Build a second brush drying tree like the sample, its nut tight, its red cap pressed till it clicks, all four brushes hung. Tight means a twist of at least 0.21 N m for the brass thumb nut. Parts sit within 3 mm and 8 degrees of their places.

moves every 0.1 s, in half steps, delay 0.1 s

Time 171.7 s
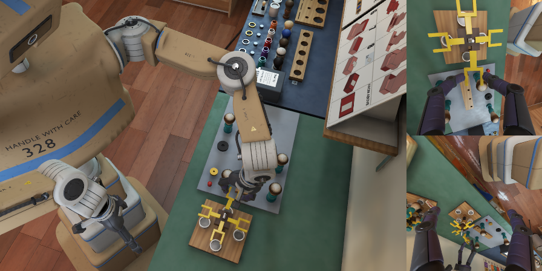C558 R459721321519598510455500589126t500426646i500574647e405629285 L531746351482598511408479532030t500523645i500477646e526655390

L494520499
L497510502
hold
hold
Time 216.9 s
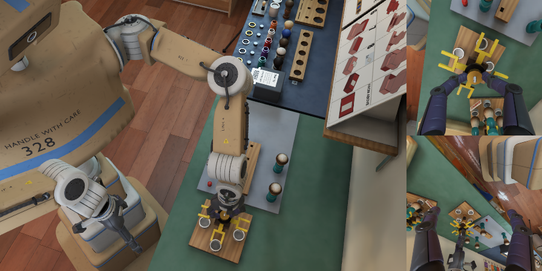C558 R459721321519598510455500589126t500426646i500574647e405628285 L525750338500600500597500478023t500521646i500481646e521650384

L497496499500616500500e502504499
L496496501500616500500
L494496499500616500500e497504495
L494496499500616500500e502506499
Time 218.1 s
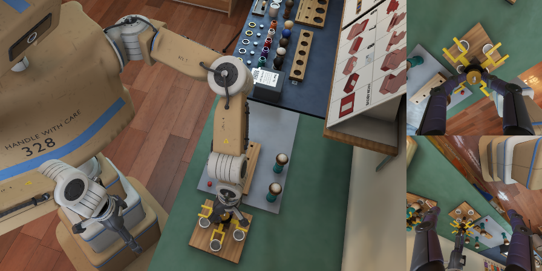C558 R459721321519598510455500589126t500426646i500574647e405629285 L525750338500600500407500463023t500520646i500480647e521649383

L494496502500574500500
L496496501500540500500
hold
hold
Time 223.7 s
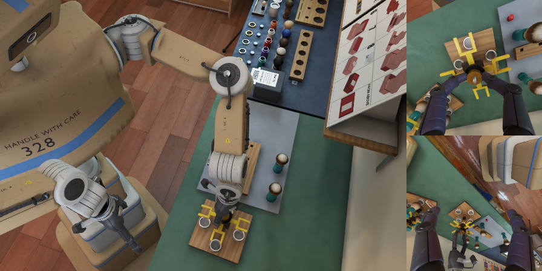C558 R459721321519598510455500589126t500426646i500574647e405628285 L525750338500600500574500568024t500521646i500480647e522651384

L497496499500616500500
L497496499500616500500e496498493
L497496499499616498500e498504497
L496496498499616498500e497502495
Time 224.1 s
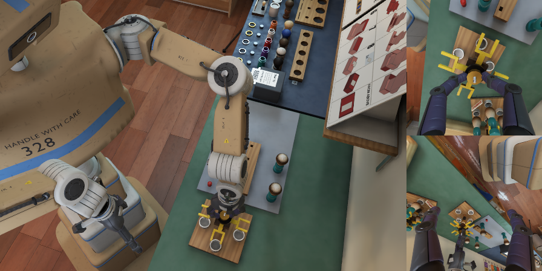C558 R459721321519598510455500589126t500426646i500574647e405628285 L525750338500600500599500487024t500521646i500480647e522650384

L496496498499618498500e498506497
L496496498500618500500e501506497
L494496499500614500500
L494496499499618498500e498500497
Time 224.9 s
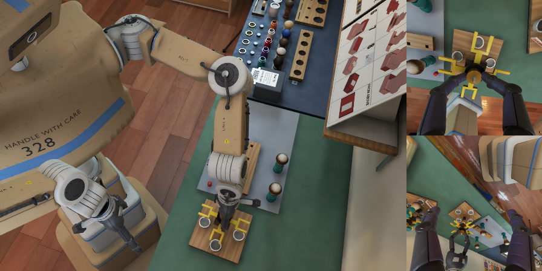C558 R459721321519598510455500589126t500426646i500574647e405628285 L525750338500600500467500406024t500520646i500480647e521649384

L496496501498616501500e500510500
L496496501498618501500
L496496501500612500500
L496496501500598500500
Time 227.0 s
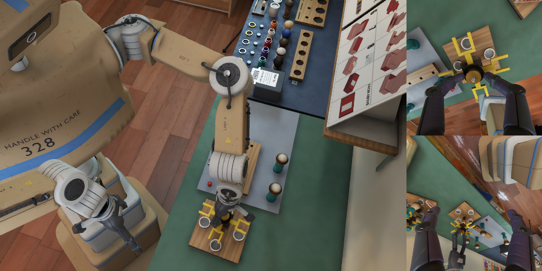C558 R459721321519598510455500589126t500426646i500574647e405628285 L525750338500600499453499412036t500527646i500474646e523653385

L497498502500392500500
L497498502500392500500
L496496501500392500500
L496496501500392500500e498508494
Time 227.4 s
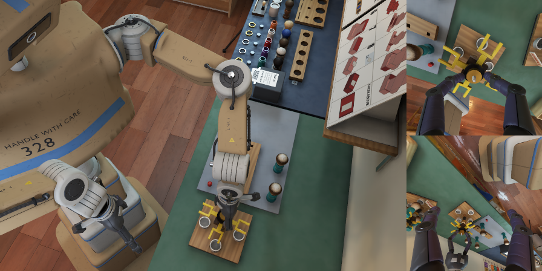C558 R459721321519598510455500589126t500426646i500574647e405628285 L525750338500600500533500406036t500527646i500474646e524658387

L497498502502394499500
L498496501502394499500e494504492
L497496499500392500500e494494492
L496496501500390500500
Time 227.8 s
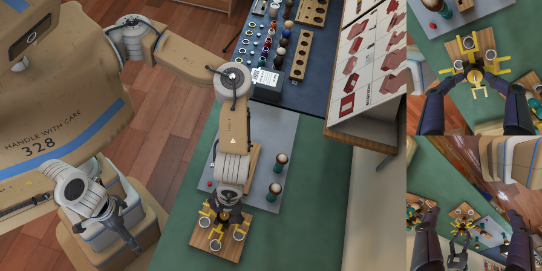C558 R459721321519598510455500589126t500426646i500574647e405628285 L525750338500600500592500460036t500527646i500474646e523658386

L497498502500392500500e497502495
L497498502500392500500e497500495
L497496499500390500500e496500493
L497496502500392500500e497496492
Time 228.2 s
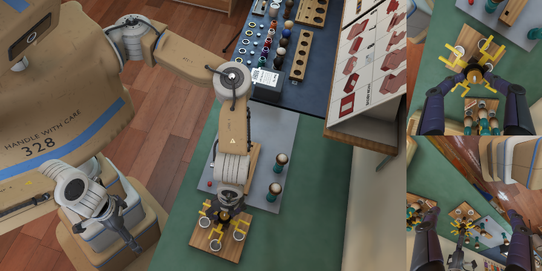C558 R459721321519598510455500589126t500426646i500574647e405629285 L525750338500600500587500549036t500527646i500474646e523658386

L497496502500390500500
L496496501500390500500e497502492
L497498502500390500500e497498492
L497496502500392500500
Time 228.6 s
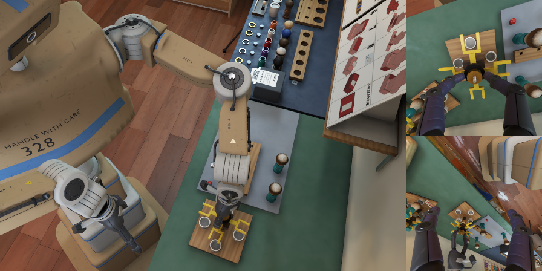C558 R459721321519598510455500589126t500426646i500574647e405628285 L525750338500600500532500595036t500527646i500474646e523657386

L497496502500392500500e498502497
L497498502500394500500
L497496499500392500500e495498496
L496498501500406500500
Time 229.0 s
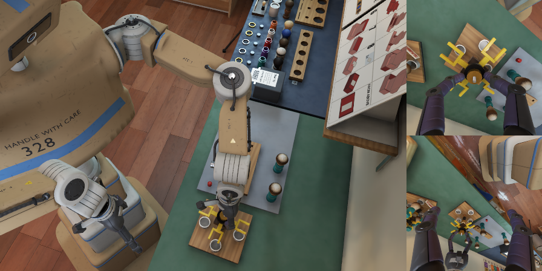C558 R459721321519598510455500589126t500426646i500574647e405628285 L525750338499600500452499588036t500527646i500474646e523658386

L496496501500426500500
L497498502500456500500
L498496501499482498500
hold
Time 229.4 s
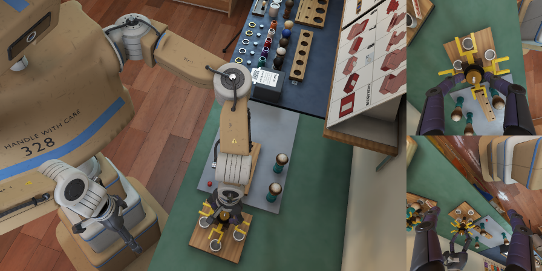C558 R459721321519598510455500589126t500426646i500574647e406628285 L525750338499600500418500557036t500527646i500474646e524659387

hold
L497498502500502500500t500496500i500503500
L498498504t500495500i500504500
Lt500495500i500504500
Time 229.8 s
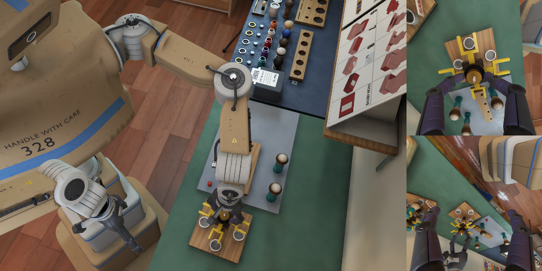C558 R459721321519598510455500589126t500426646i500574647e406628285 L525750338500600500418500557031t500523646i500476646e524660387

Lt500495500i500504500
Lt500495500i500504500
Lt500499500i500504500
Lt500495498i500506498
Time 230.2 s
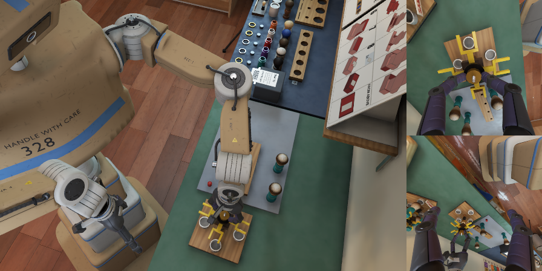C558 R459721321519598510455500589126t500426646i500574647e406628285 L525750338500600500418500557025t500520646i500478647e524659387

L497496499500514500500t500487495i500518493
L497496499500534500500t500479491i500528487
L498496501500550500500t500478490i500529486e497488488
L497494502500560500500t500478490i500529486
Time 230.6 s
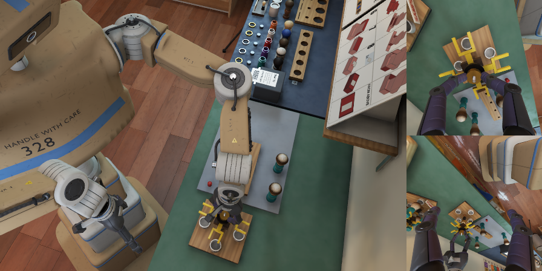C558 R459721321519598510455500589126t500426646i500574647e405628285 L525750338499600500433499574022t500519646i500481646e523658387

L496494501499564498500
L497494499500566500500
L497494499500566500500
L496494501500568500500e495486489
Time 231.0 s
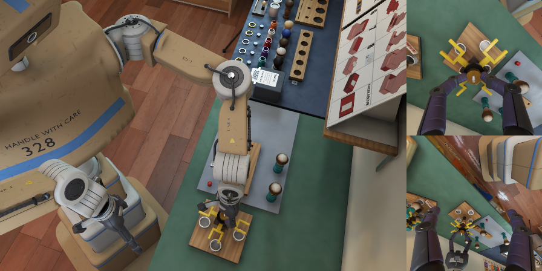C558 R459721321519598510455500589126t500426646i500574647e405628285 L525750338499600500476500597021t500518646i500481646e523656386

L496494501499568498500
L496494501500566500500
L496494501500566500500
L496494501500568500500e493486490
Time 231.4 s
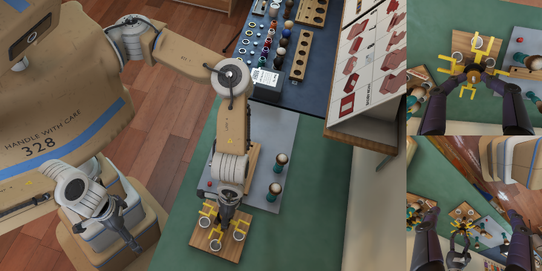C558 R459721321519598510455500589126t500426646i500574647e405628285 L525750338500600500527500596021t500518646i500480646e523653385

L496494501500566500500
L496494501500566500500
L496494501500566500500
L496494501499566498500
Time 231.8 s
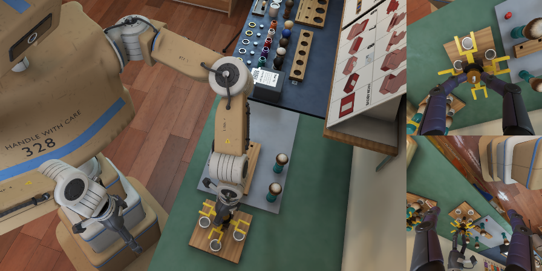C558 R459721321519598510455500589126t500426646i500574647e405628285 L525750338500600500575500567021t500518646i500481646e522650384

L496494501499566498500e498504497
L496494501500566500500
L497494502500566500500e498504497
L495494503500566500500
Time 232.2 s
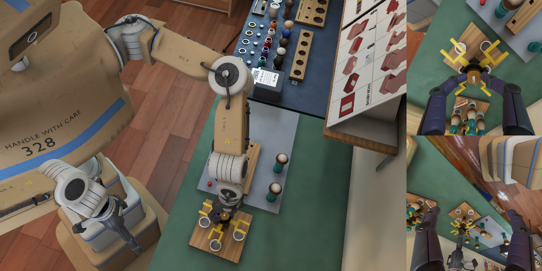C558 R459721321519598510455500589126t500426646i500574647e405628285 L525750338500600500596500528021t500518646i500481646e522650384

L495494503500566500500e498500497
L495494503500568500500e499508498
L495494503500566500500
L495494503499566498500
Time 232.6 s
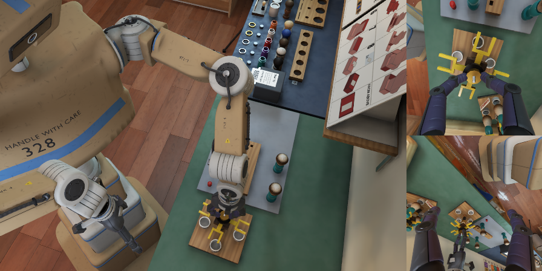C558 R459721321519598510455500589126t500426646i500574647e405628285 L525750338500600500597500478021t500519646i500481646e522650384

L495494503501566497500e497504495
L495494503502568499500
L497494502500566500500e498506497
L497494502500566500500
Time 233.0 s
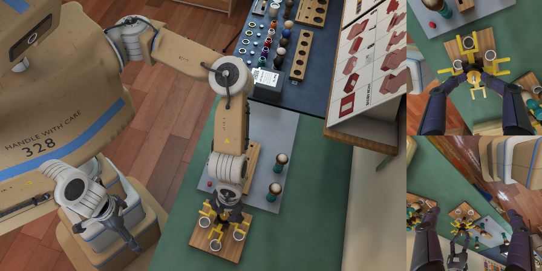C558 R459721321519598510455500589126t500426646i500574647e405628285 L525750338500600500574500433021t500519646i500481646e522650384

L495494503500552500500
L495494503502536499500
L496496501500496500500
hold
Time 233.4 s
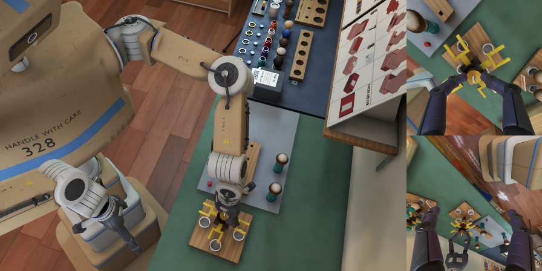C558 R459721321519598510455500589126t500426646i500574647e405628285 L525751338500600500558500419021t500518646i500481646e522650384

L497496502
hold
hold
L497496502500510500500
L497494502500522500500e499510498
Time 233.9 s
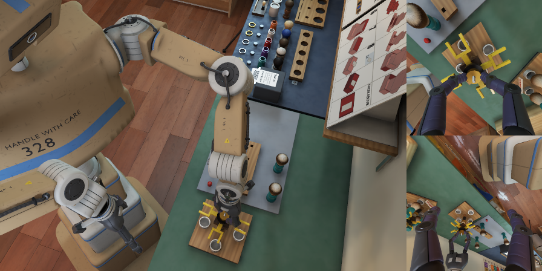C558 R459721321519598510455500589126t500426646i500574647e405628285 L525751338500600499558500418021t500519646i500481646e522650384

L497494502500528500500
L497494502500534500500
L496494501499536498500
L497494502499536498500
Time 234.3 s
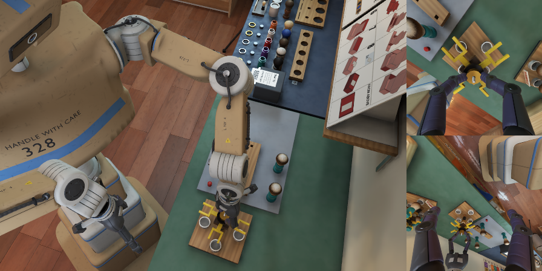C558 R459721321519598510455500589126t500426646i500574647e405628285 L525751338499600499540500408021t500519646i500481646e522650385

L497494502500538500500e498508497
L497494502502538499500
L497492502500536500500
L497492502500536500500
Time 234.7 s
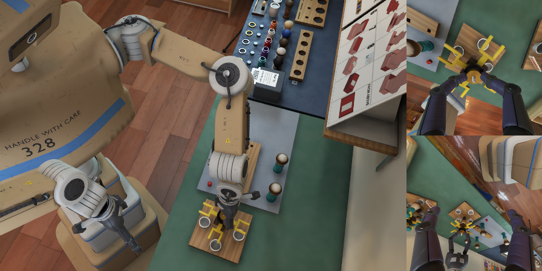C558 R459721321519598510455500589126t500426646i500574647e405628285 L525750338499600500510500400021t500519646i500481646e522650384

L497492502500538500500
L497492502500536500500e497502495
L497492502500530500500e498508497
L497492502499524498500
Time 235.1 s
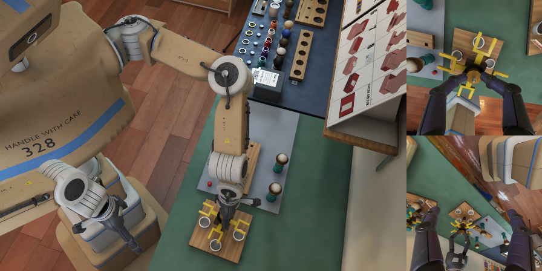C558 R459721321519598510455500589126t500426646i500574647e405628285 L525750338499600500484500401022t500519646i500480646e522650384

L498492501499514498500
L498492501500506500500
hold
hold
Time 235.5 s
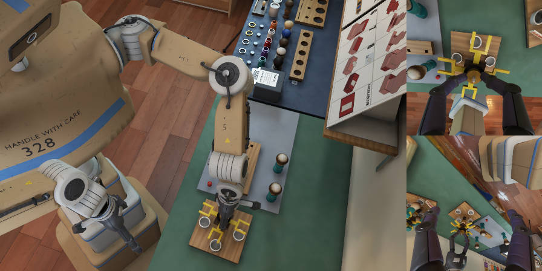C558 R459721321519598510455500589126t500426646i500574647e405628285 L525750338499600500479499402022t500519646i500480646e522650384

L497492502500514500500
L497492502500524500500
L496494501499526498500
L496494501499524498500e498506497
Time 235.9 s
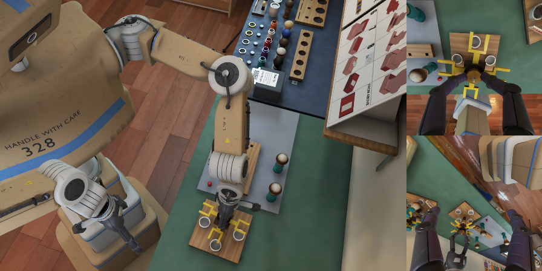C558 R459721321519598510455500589126t500426646i500574647e405628285 L525750338499600500468500405022t500519646i500480646e522649384

L497492502500516500500
hold
hold
hold
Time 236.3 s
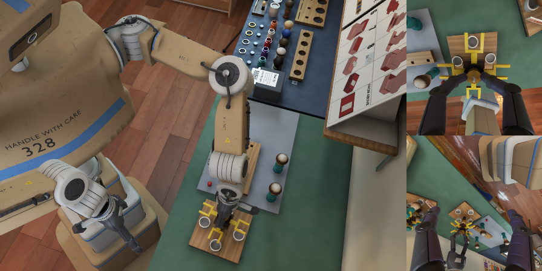C558 R459721321519598510455500589126t500426646i500574647e405628285 L525750338499600500460499408022t500519646i500480646e522650384

L497494502500514500500
L497494502500524500500
L498494501500526500500
L498494501500524500500
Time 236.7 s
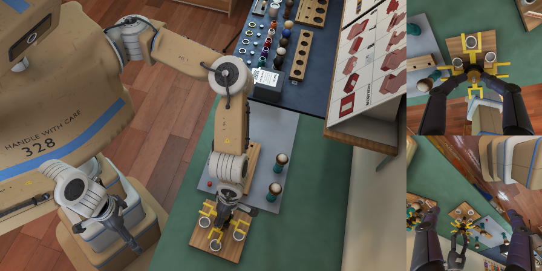C558 R459721321519598510455500589126t500426646i500574647e405628285 L525750338499600500449499414022t500519646i500480646e522649384

L497494502500516500500
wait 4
L497492502
hold
L497492502
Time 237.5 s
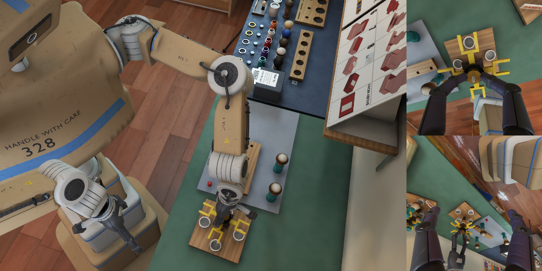C558 R459721321519598510455500589126t500426646i500574647e405628285 L525750338499600500444499417022t500519646i500480646e521649384

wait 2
L497490502t500489496i500515495
Lt500499500i500501500
L497490502t500502500i500498500
L497488502t500504500i500496500
L497484502t500506499i500495499
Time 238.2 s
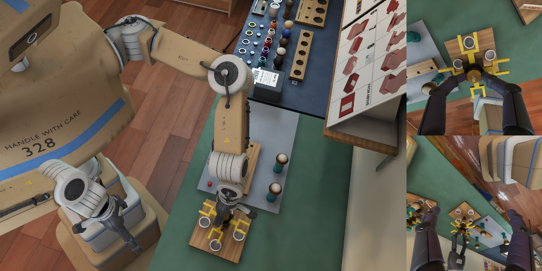C558 R459721321520598510455500589126t500426646i500574647e405628285 L525749338499600500444499417028t500522646i500478646e522648384

L497474502t500506499i500495500
L496452505t500503500i500497500
L494440513
L487470545500498500500
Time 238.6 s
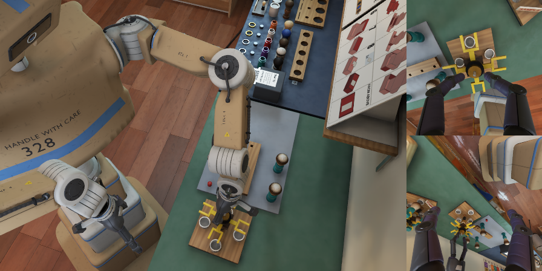C558 R459721321519598510455500589126t500426646i500574647e405629285 L525742339499600500443499418037t500527646i500474646e523642387

L481510580500496500500
L478530596500494500500
L478534596502494499500
L477536592502494499500e527534566
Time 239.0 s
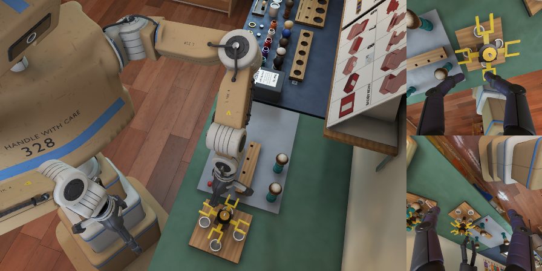C558 R459721321519598510455500589126t500426646i500574647e405629285 L521744355500600499446499416037t500527646i500474646e529644402

L476542590e525548570
L479554584501496502500e518554560
Re503496501 L483564569500496500500e510560548
L487576549502496499500
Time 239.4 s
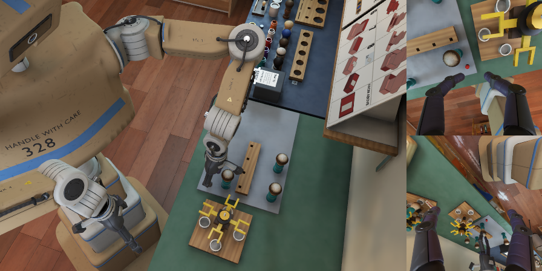C558 R459720321520598510455500589126t500426646i500574647e405628285 L517755374500600499449499414037t500527646i500474646e533655416

L492578532
L494560513
L495538503
L497518502
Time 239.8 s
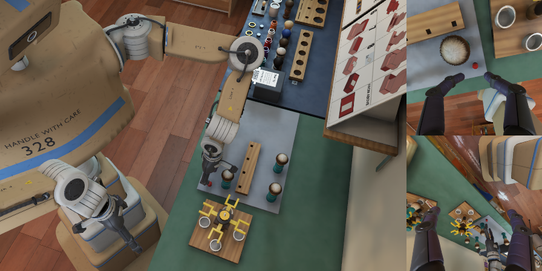C558 R459721321519598510455500589126t500426646i500574647e405628285 L516771380500600501450500413037t500527646i500474646e533665416

hold
hold
hold
hold
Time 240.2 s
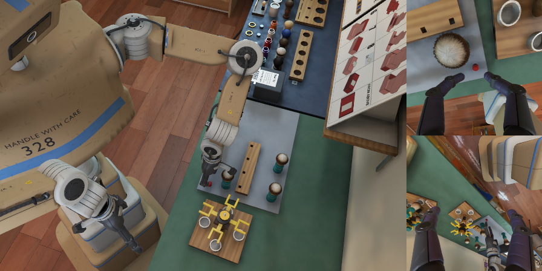C558 R459721321519598510455500589126t500426646i500574647e405628285 L516772380500600500450500413037t500527646i500474646e533665416

hold
L498498497
hold
hold
hold
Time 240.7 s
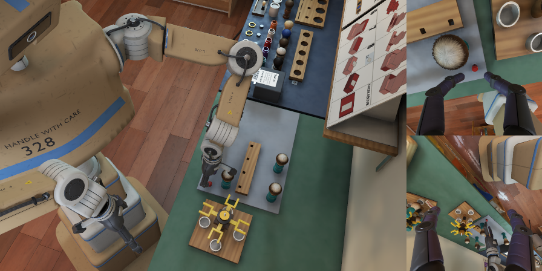C558 R459721321519598510455500589126t500426646i500574647e405628285 L516772379500600500450500413037t500527646i500474646e533665416

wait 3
L497514499t500495500i500504501
L496530498
L494534499498500501500t500499500i500501500e494536502
L496528501t500493498i500510497
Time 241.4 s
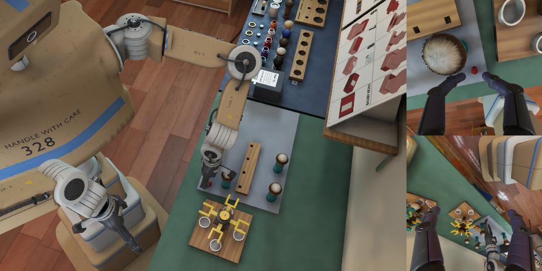C558 R459721321519598510455500589126t500426646i500574647e405628285 L516778379499600500450500413030t500523646i500477647e532670415

L498524504t500499500i500501500
L498518501
L497508499t500503501i500497501
hold
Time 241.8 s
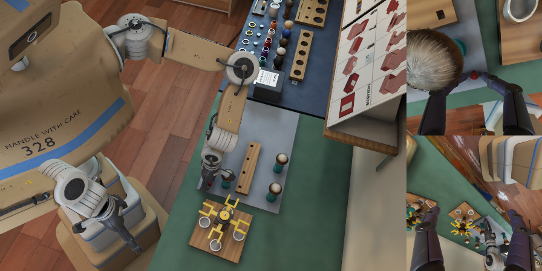C558 R459721321519598510455500589126t500426646i500574647e405628285 L516783379499600500450499413027t500522646i500478647e531673415

hold
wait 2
Lt500495500i500505500
hold
Lt500495500
